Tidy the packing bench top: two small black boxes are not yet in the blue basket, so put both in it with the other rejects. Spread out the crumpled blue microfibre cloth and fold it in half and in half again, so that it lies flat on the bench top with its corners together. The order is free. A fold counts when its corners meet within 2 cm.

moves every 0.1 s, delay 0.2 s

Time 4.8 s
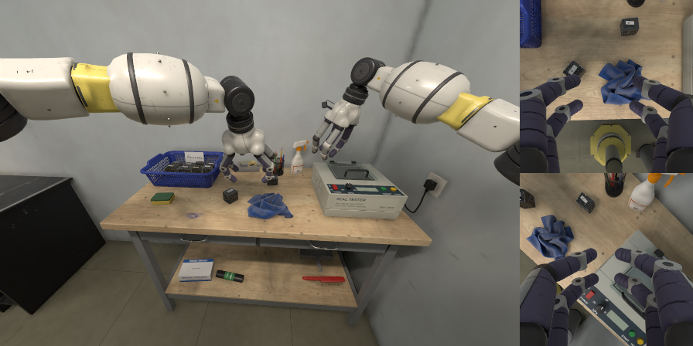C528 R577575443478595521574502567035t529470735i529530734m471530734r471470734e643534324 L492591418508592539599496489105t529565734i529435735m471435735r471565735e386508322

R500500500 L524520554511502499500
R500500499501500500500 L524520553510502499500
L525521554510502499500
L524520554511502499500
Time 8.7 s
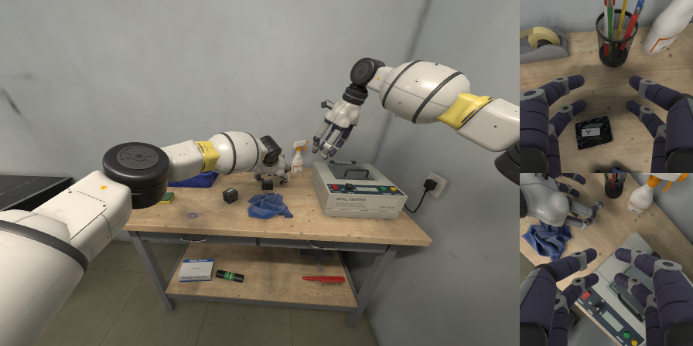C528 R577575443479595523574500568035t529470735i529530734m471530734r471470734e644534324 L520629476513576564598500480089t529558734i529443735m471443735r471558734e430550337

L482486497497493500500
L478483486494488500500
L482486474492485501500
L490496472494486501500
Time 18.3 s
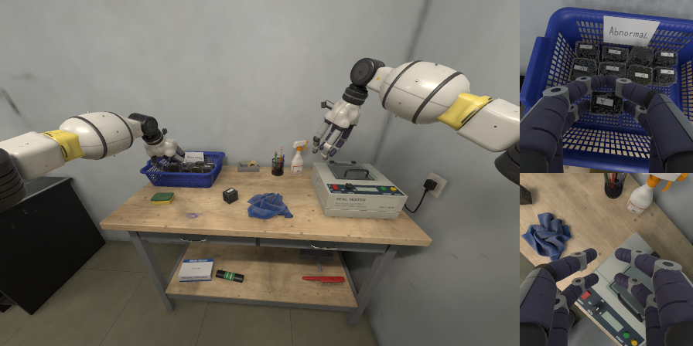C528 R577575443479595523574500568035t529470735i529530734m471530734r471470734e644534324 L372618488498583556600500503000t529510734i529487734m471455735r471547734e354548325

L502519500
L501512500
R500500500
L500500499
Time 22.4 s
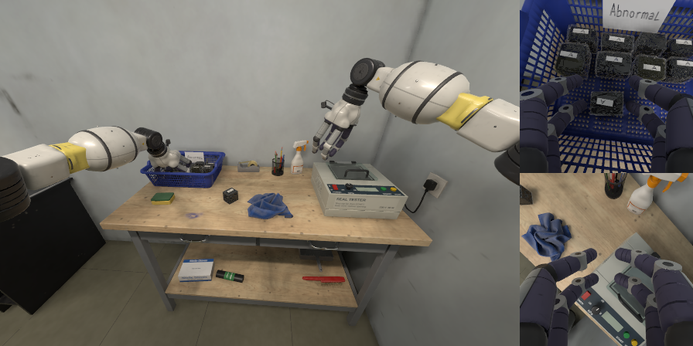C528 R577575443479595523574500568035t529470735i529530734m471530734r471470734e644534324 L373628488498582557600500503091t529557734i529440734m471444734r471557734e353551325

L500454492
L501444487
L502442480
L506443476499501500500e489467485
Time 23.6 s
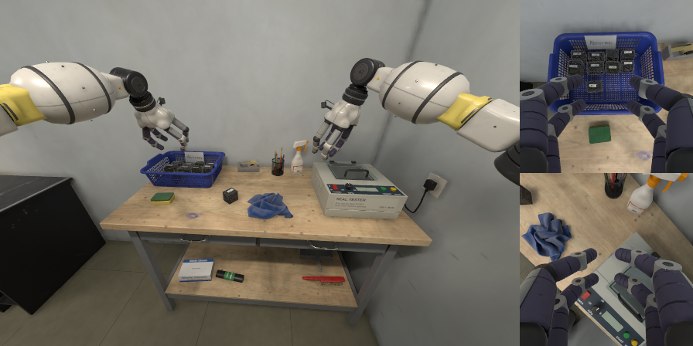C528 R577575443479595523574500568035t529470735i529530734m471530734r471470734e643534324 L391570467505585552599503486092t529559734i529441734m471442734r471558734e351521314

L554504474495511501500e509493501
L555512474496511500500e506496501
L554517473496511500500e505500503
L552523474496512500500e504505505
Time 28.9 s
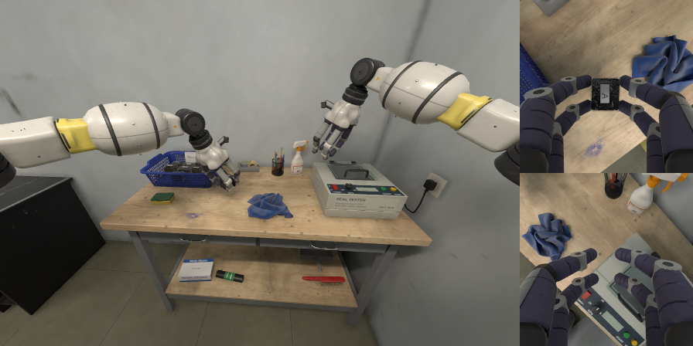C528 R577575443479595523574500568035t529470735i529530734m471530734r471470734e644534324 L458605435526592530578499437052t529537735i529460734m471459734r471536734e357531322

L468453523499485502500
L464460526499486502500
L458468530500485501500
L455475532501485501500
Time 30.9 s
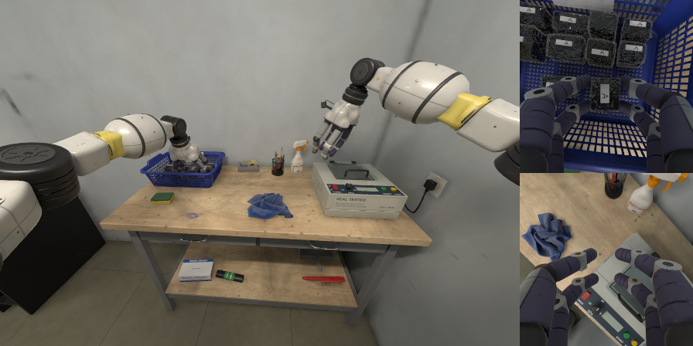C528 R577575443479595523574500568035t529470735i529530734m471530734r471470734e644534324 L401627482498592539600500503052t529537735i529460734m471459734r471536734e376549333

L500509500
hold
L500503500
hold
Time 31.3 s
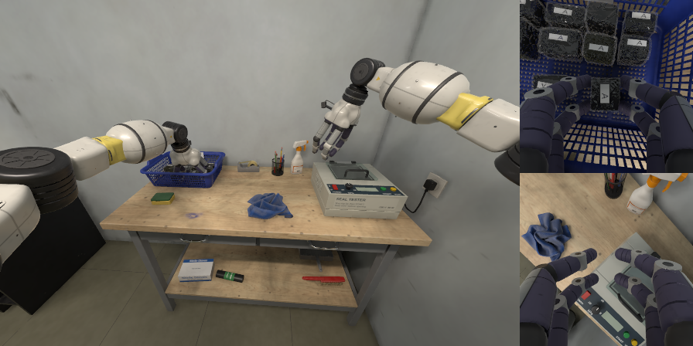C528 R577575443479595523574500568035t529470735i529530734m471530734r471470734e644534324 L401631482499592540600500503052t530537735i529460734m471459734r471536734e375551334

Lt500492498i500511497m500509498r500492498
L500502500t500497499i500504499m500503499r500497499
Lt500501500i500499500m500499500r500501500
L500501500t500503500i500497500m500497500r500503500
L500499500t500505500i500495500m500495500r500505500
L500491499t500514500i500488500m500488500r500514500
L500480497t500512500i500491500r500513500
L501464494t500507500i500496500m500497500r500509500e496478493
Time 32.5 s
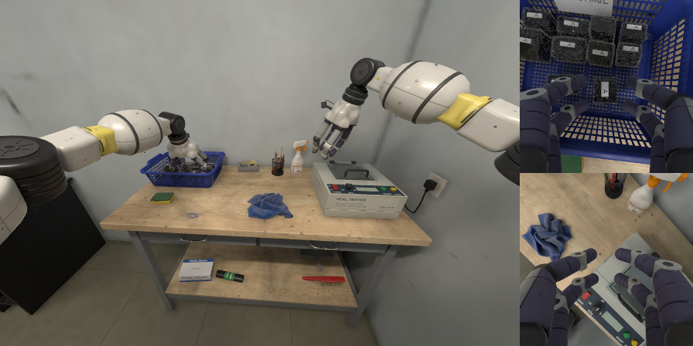C528 R577575443479595523574500568035t529470735i529530734m471530734r471470734e643534324 L401614478498591541600500503077t530551735i529449734m471449734r471551734e370538329

L521453474497494498500
L536463475496490497500
L547473478494487496500
L555485479493485496500
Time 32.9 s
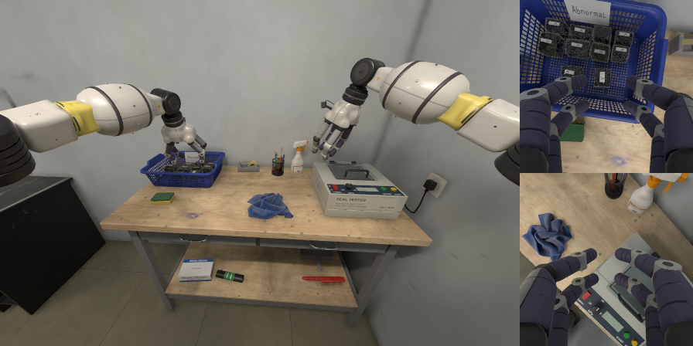C528 R577575443479595523574500568035t529470735i529530734m471530734r471470734e644534324 L406594469498592540600499508076t529551735i529449734m471449734r471551734e367528325

L557495479494484497500
L557504479494484497500e539491506
L557509479494485497500
L556513479495485497500
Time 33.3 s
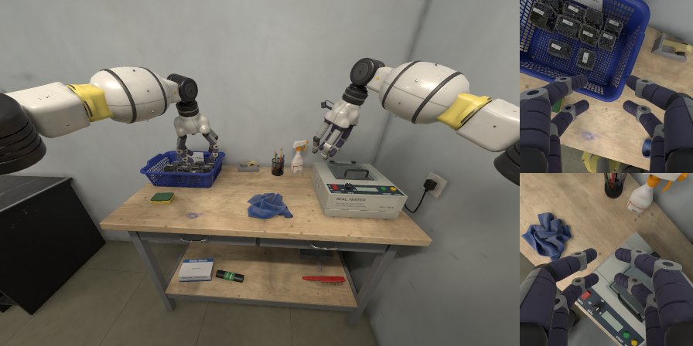C528 R577575443479595523574500568035t529470735i529530734m471530734r471470734e643534324 L430587458495595532594494532076t530551735i529449734m471449734r471551734e383520327

L557517478495485497500
L553518480496485498500
L552521480495485498500
L551528481495485498500
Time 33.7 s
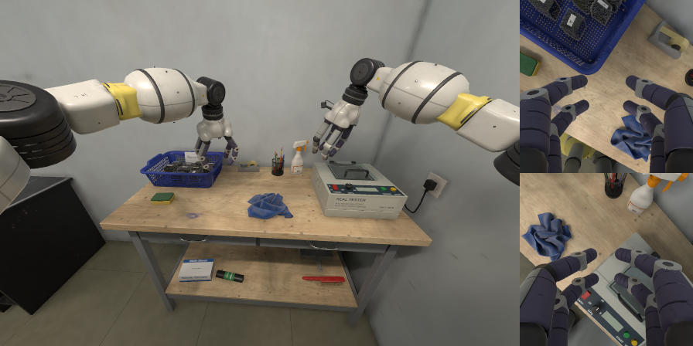C528 R577576443479595523574500568035t529470735i529530734m471530734r471470734e643534324 L451592449492596525585493552076t530551735i529449734m471449734r471551734e394520329

L548534482496485499500
L542536484497485499500
L537533485497487499500
L527526489498491499500
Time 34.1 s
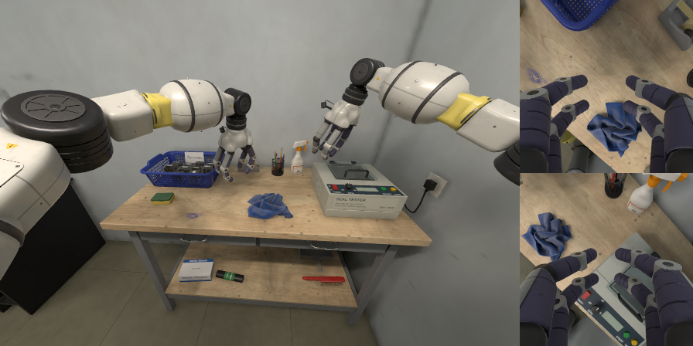C528 R577576443479595523574500568035t529470735i529530734m471530734r471470734e643534324 L475605439489598517568495573076t530551735i529449734m471449734r471551734e414526332

L518518493499494500500
L509509497499497499500
hold
hold
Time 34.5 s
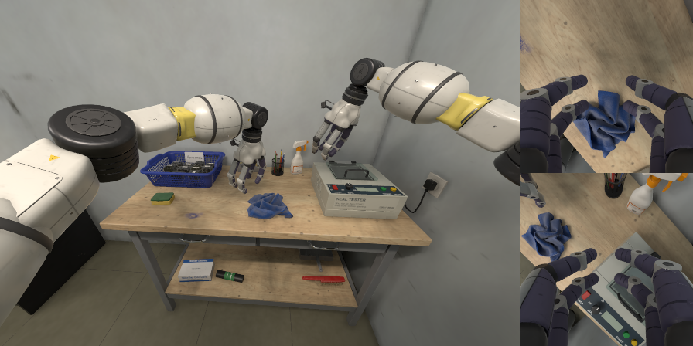C528 R577576443479595523574500568035t529470735i529530734m471530734r471470734e643534324 L485615435487598512557497582076t529551735i529449734m471449734r471551734e422531333

L499499500500500500500
hold
L500501500t500494500i500506500m500505500r500495500
L500508500500503500500t500488500i500512500m500511500r500489500e498500500
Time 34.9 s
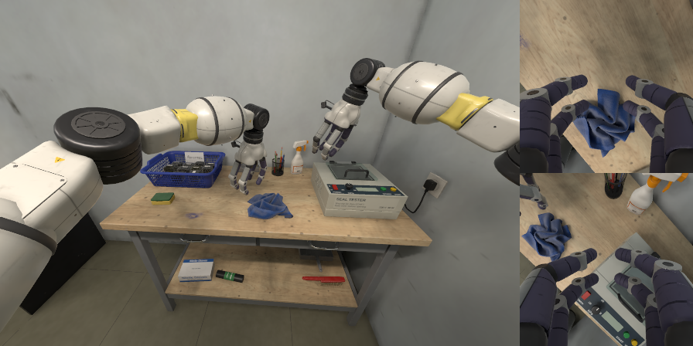C528 R577576443479595523574500568035t529470735i529530734m471530734r471470734e644534324 L485616435487598512557497582076t529551735i529449734m471449734r471551734e422531333

L501517500500506500500t500488500i500512500m500511500r500489500e495503501
L502526500500507500500t500498500i500502500m500502500r500498500e493509503
L502531500500507499500t500495499i500507499m500506499r500494499e492511504
L501527500t500498500i500502500m500501500r500499500e493510503
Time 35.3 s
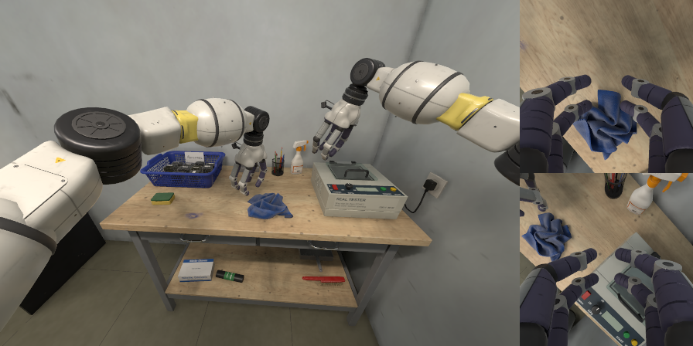C528 R577575443479595523574500568035t529470735i529530734m471530734r471470734e644534324 L486621435488598513562498579054t530539735i529460734m471459734r471541734e420533334

L500520499t500493499i500508499m500507499r500493499
L500513500t500500501i500500501m500501501r500499501
L500511500t500501500m500501501r500499501
L500507500500501500500
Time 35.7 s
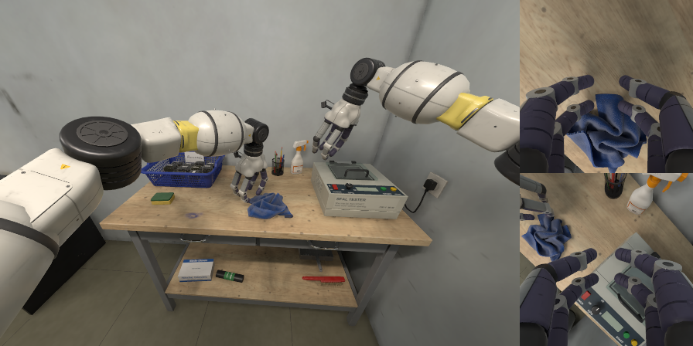C528 R577575443479595523574500568035t529470735i529530734m471530734r471470734e643534324 L486631435489599513565497576046t530536734i529464734m471462734r471538734e419536335

L500503500i500499500
Lr500501501
hold
Lt500495500i500506500m500505500r500496501
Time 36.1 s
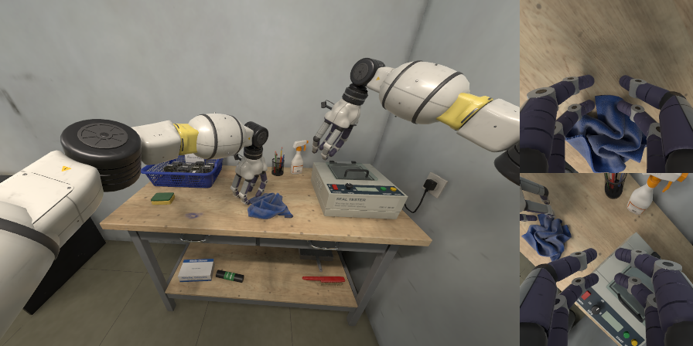C528 R577575443479595523574500568035t529470735i529530734m471530734r471470734e643534324 L486633435490599513566497575049t529538734i529463735m471462735r471537734e418537336

Lr500496500
Lt500495500m500505500r500495500
Lt500495500i500506500m500505500r500495500
Lt500495500i500506500m500505500r500495500
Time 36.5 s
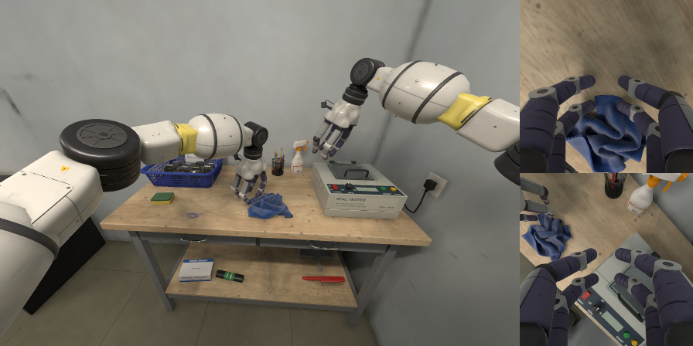C528 R577575443479595523574500568035t529470735i529530734m471530734r471470734e643534324 L486633435490599513566497575040t530533734i529468735m471466735r471535735e418537336

Lt500495500m500505500r500495500
Lt500495500i500506500m500505500r500495500
Lt500495500i500506500m500505500r500496500
Lt500495500i500506500m500505500r500496500
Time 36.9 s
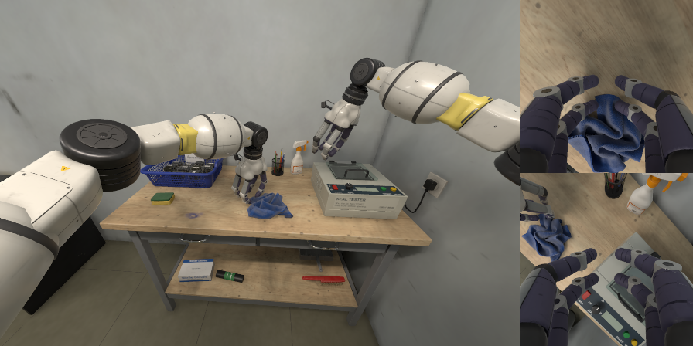C528 R577575443479595523574500568035t529470735i529530734m471530734r471470734e643534324 L486633435490599513566497575028t530527734i529473735m471471735r471530734e418537336

Lt500495500i500506500m500505500r500496500
Lt500496500i500506500m500505500r500496500
Lt500496500i500506500m500505500r500496501
Lt500496500i500506500m500505500r500502501
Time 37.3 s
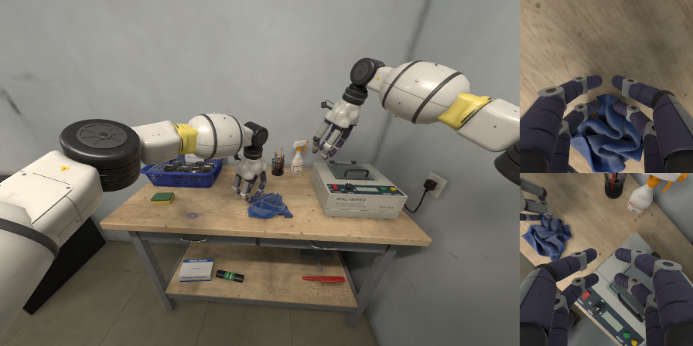C528 R577575443479595523574500568035t529470735i529530734m471530734r471470734e643534324 L486633435490599513566497575015t530521734i529480735m471477735r471527734e418537336

Lt500496501i500506500m500505500
Lt500496500i500506500m500505500
Lt500495500i500506500m500506500
Lt500494500i500506500m500506500
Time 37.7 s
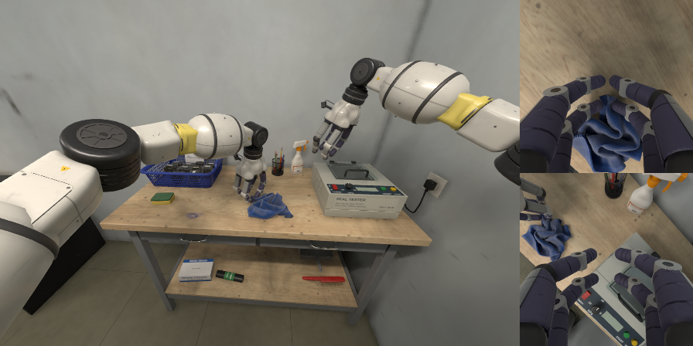C528 R577575443479595523574500568035t529470735i529530734m471530734r471470734e643534324 L486633435490599513566497575005t530517735i529487735m471482735r471526734e418537336

Lt500495500i500505500m500506500
Lt500494500i500505499m500506500
L500503500t500492499m500506500
Lt500495497i500508496m500504498r500497499
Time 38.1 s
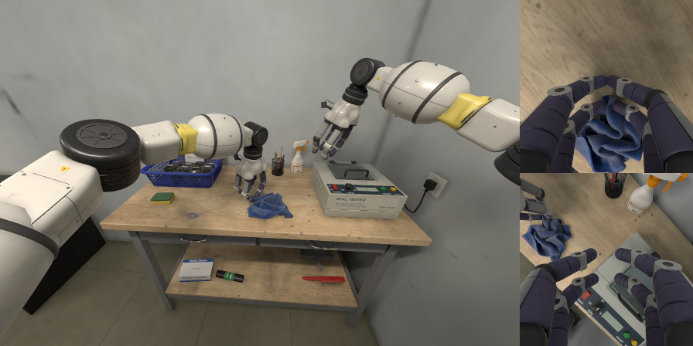C528 R577575443479595523574500568035t529470735i529530734m471530734r471470734e643534324 L486633435490599513566497575000t530512736i529490736m471489735r471526734e418537336

Lt500487494i500519491m500514493r500486496
Lt500480490i500531485m500525487r500474491
Lt500473487i500538480m500532483r500466486
hold
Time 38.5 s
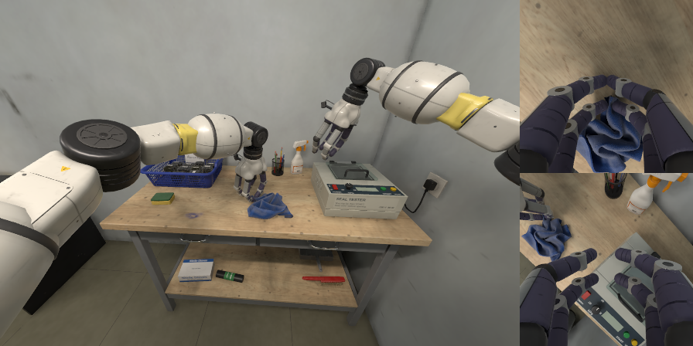C528 R577575443479595523574500568035t529470735i529530734m471530734r471470734e643534324 L486633435490599513566497575000t530511735i529491736m471495733r471524733e418537336

Li500537479
L499500499500499501500m500529484
L496491499501494500500
L491480500501489500500
L485463500502483499500
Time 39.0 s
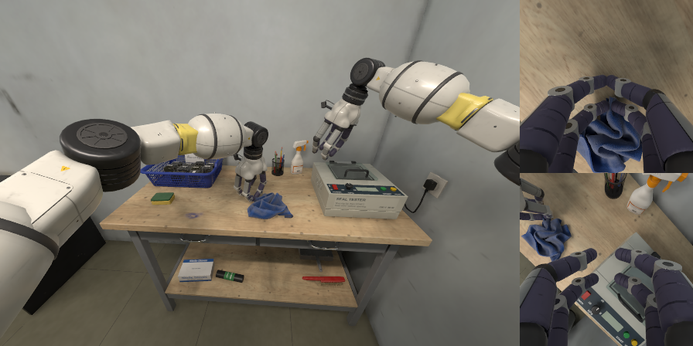C528 R577575443479595523574500568035t529470735i529530734m471530734r471470734e643534324 L486632435489599514563496577000t530510735i529491736m471496733r471523733e417536335

L482452499502477498500
L479445499503473497500
L478444499503471497500
L479443498504467496500
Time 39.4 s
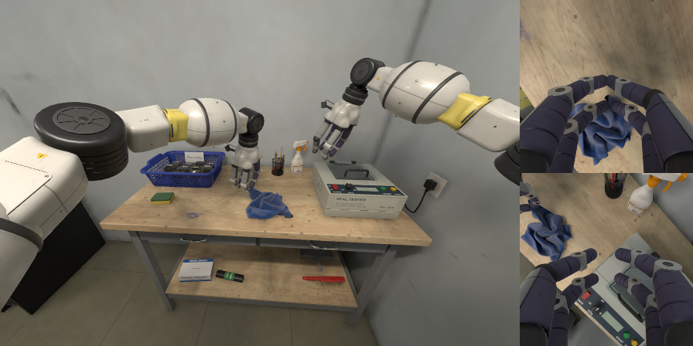C528 R577575443479595523574500568035t529470735i529530734m471530734r471470734e643534324 L478613435488598514535491593000t530510735i529491736m471496733r471523733e413526332

L481444498504464495500e497472488
L482446498504461493500e499473488
R498500500 L484448498504460492500e498476489
R489503498501500501500 L486453497503460491500e497480490
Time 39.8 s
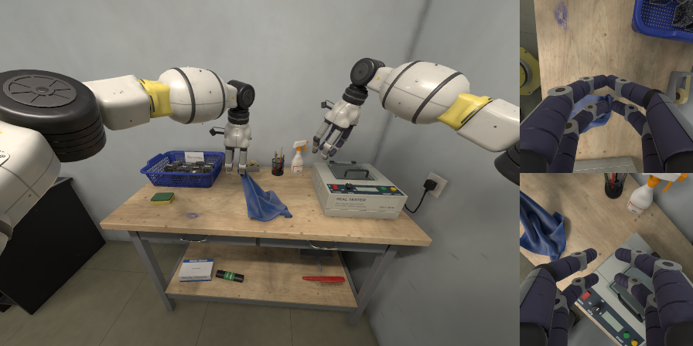C528 R577575443479595523574500568035t529470735i529530734m471530734r471470734e643534324 L470589434489598515482483597000t530510735i529491736m471496733r471523733e409513327

R478505495503500502500 L488456497503460491500
R464510492505501504500 L489457496502461491500
R454511490506501506500 L491456496502461491500
R447514488507500507500 L492451497502461490500
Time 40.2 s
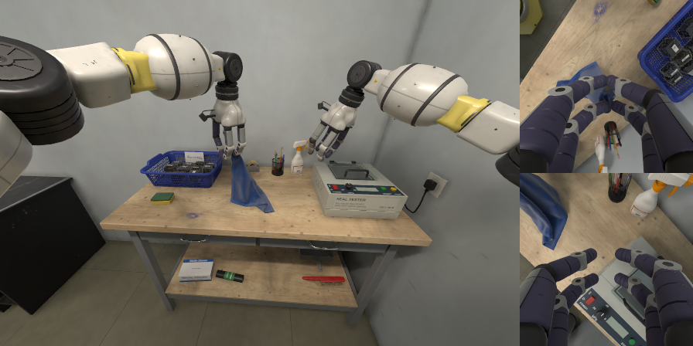C528 R568578442476593527574499567035t529470735i529530734m471530734r471470734e646536323 L465570432494599514428486568000t530510735i529491736m471496733r471523733e407504322

R446515485508500508500 L494447498501463490500
R445518482508500509500e513514497 L497443499501468490500
R446518482508499509500 L502447499501475492500
R447521480508499509500 L504464499501481494500
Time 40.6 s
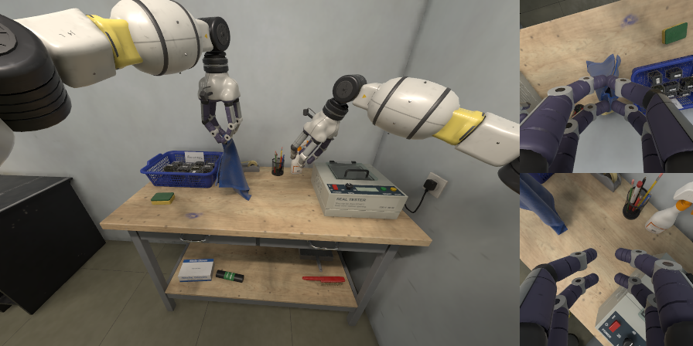C528 R545584437469587538576498565035t529470735i529530734m471530734r471470734e650541322 L462547432502599515402499520000t530510735i529491736m471496733r471523733e410498318

R449524478509499510500 L505486499501487496500
R450526475509499510500 L505508500501494498500
R452527473509499510500 L505520499
R455528471509499510500e508522499 L506523498
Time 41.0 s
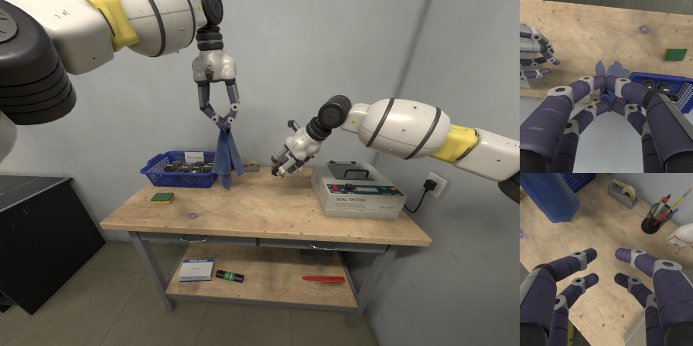C528 R522594428460578549576498565035t529470735i529530734m471530734r471470734e652548322 L464539431505598517400506499000t530510735i529491736m471496733r471523733e412496317

R459532469509499510500 L508520498
R464531469508499510500 L511515498
R469529470507499509500 L512512497
R476523476506498507500 L512510497
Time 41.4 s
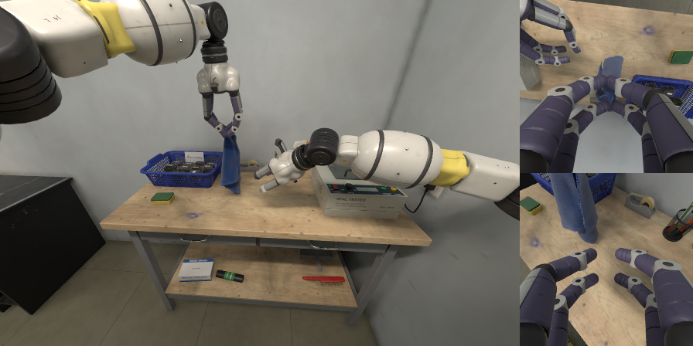C528 R506604418453566558577499564035t529470735i529530734m471530734r471470734e654555323 L467547430505598517400505499000t530510735i529491736m471496733r471523733e408496317

R484516483504498504500 L511508497e503498500
R493508492 L507505498
R498502498500499501500
hold
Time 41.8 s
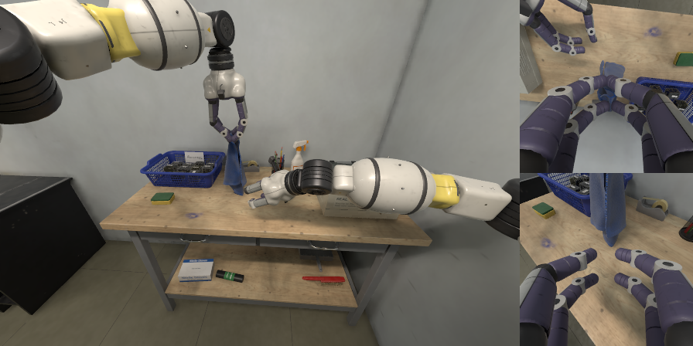C528 R496612409448557563577499564035t529470735i529530734m471530734r471470734e654567324 L472551429505598517400505499000t530510735i529491736m471496733r471523733e408496316

hold
hold
hold
hold
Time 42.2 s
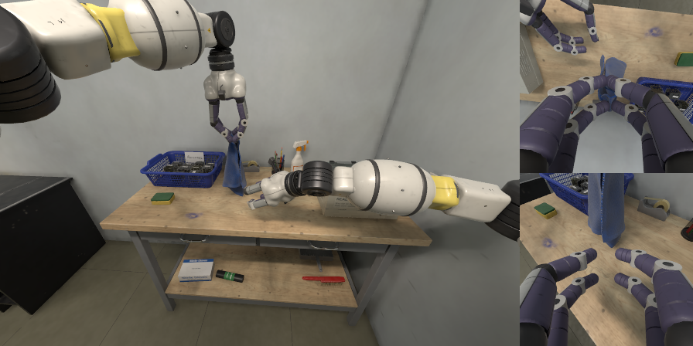C528 R496612409447557562576500565035t529470735i529530734m471530734r471470734e654567324 L472551429506598517400506499000t530510735i529491736m471496733r471523733e408496316

hold
hold
hold
hold
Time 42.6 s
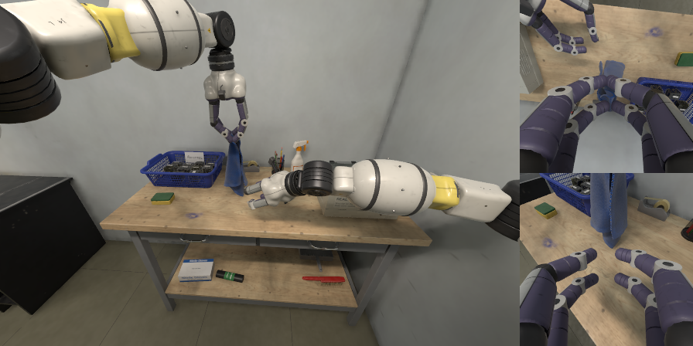C528 R496612409447557562576500565035t529470735i529530734m471530734r471470734e654567323 L472551429506598517400506499000t530510735i529491736m471496733r471523733e408496316

hold
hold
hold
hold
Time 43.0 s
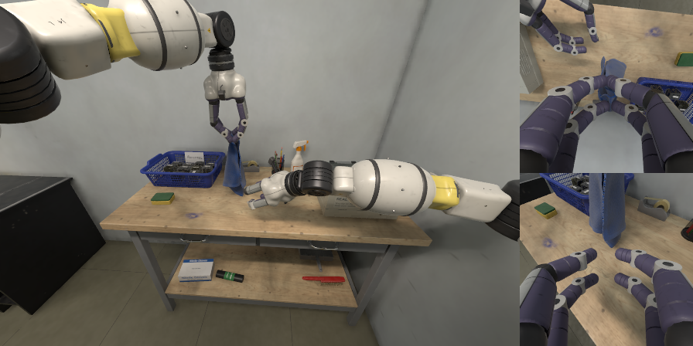C528 R496612409447557562576500565035t529470735i529530734m471530734r471470734e654567324 L472551429506598517400506499000t530510735i529491736m471496733r471523733e408496316

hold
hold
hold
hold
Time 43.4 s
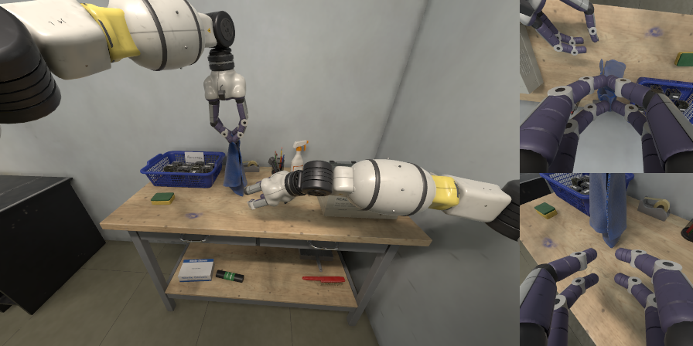C528 R496612409447557562576500565035t529470735i529530734m471530734r471470734e654567324 L472551429506598517400506499000t530510735i529491736m471496733r471523733e408496316

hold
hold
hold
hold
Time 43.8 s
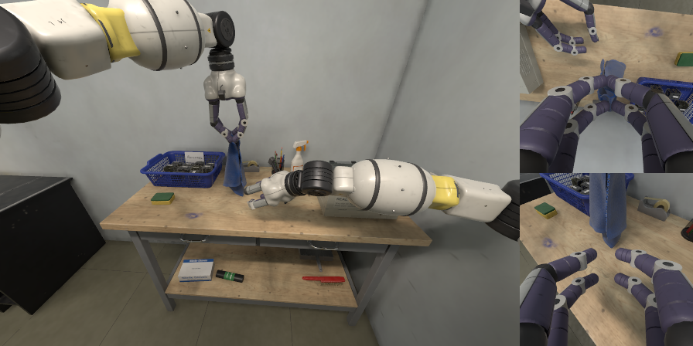C528 R496612409447557562576500565035t529470735i529530734m471530734r471470734e654567324 L472551429506598517400506499000t530510735i529491736m471496733r471523733e408496316

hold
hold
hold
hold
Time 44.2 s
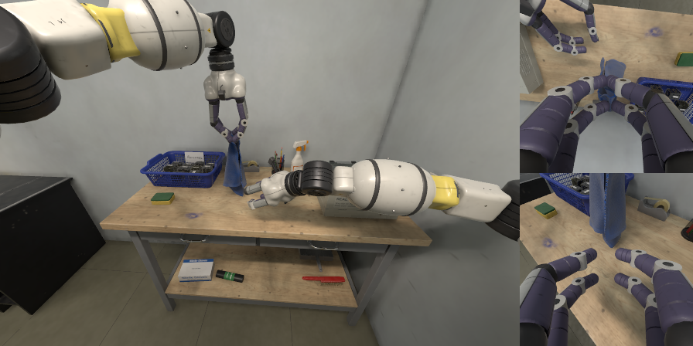C528 R496612409447557562576500565035t529470735i529530734m471530734r471470734e654567324 L472551429506598517400506499000t530510735i529491736m471496733r471523733e408496316

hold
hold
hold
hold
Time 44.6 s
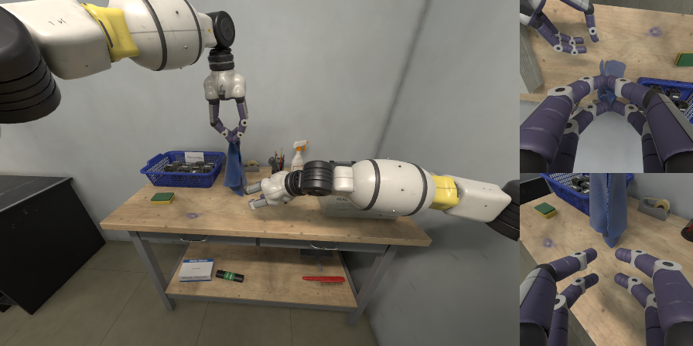C528 R496612409447557562576500565035t529470735i529530734m471530734r471470734e654567324 L472551429506598517400506499000t530510735i529491736m471496733r471523733e408496316

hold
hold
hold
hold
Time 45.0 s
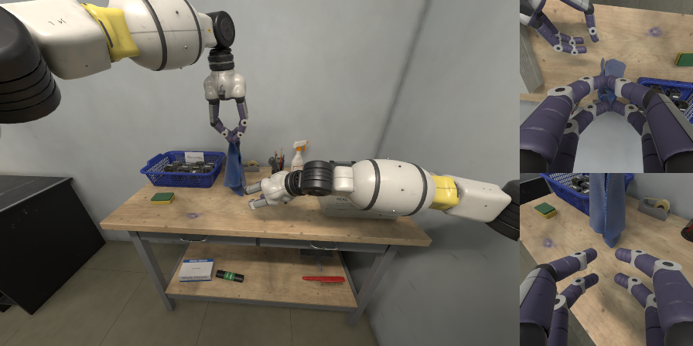C528 R496612409447557562576500565035t529470735i529530734m471530734r471470734e654567324 L472551429506598517400506499000t530510735i529491736m471496733r471523733e408496316

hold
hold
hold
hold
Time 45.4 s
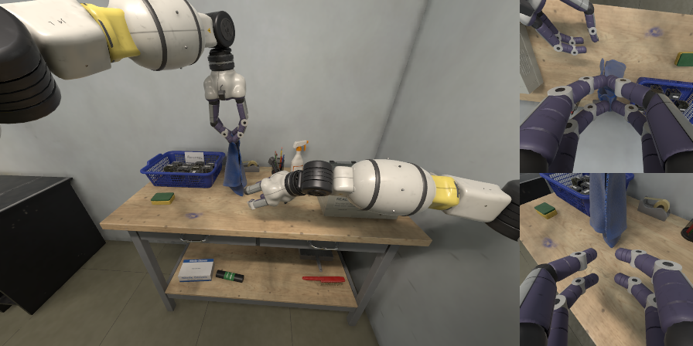C528 R496612409447557562576500565035t529470735i529530734m471530734r471470734e654567324 L472551429506598517400506499000t530510735i529491736m471496733r471523733e408496316

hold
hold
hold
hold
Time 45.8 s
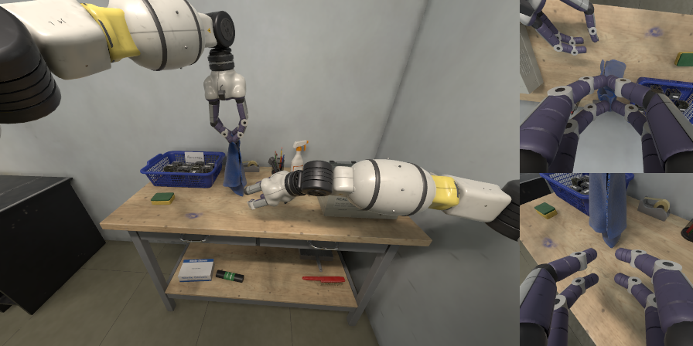C528 R496612409447557562576500565035t529470735i529530734m471530734r471470734e654567324 L472551429506598517400506499000t530510735i529491736m471496733r471523733e408496316

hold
R494502502501506500500t500504500i500497501m500497501r500503501
R488504505502513500500t500504499i500496499m500496499r500504499
R479507508504519501500t500511496i500486495m500486495r500514495
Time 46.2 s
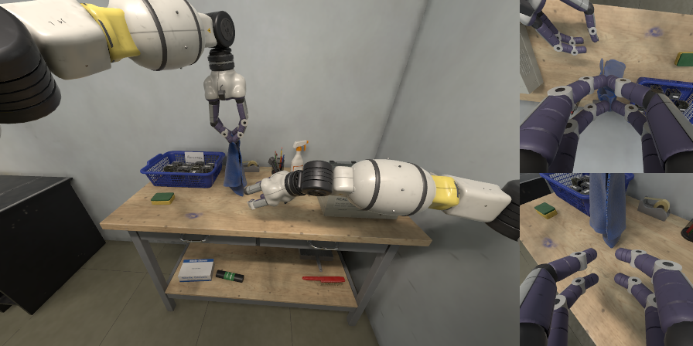C528 R496612410449557564578500563034t529470735i529530734m471530734r471470734e652568325 L472551429506598517400506499000t530510735i529491736m471496733r471523733e408496317

R474507511507524502500t500501500i500498500m500499500r500501500e438515528
R472507511509525503500e431518527
R473506510511524504500e429519523
R480508511509518503500e445520515 L500500500
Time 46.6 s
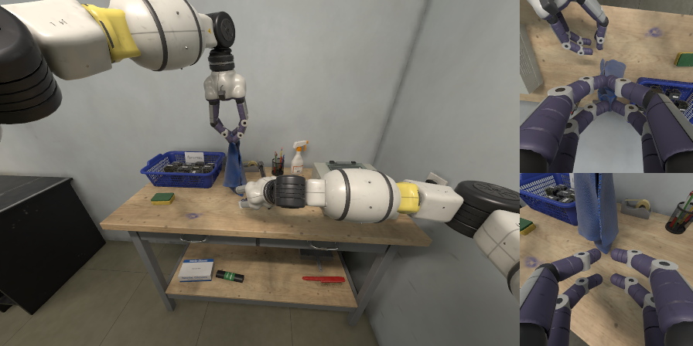C528 R487615415469550581593499536023t529475734i529524734m471524734r471476734e631575335 L472552429505598517400505499000t530510735i529491736m471496733r471523733e408496317

R487506512507511502500t500499500e464514508
R493506514504505501500i500501500
R495507514
R497507515501500500500
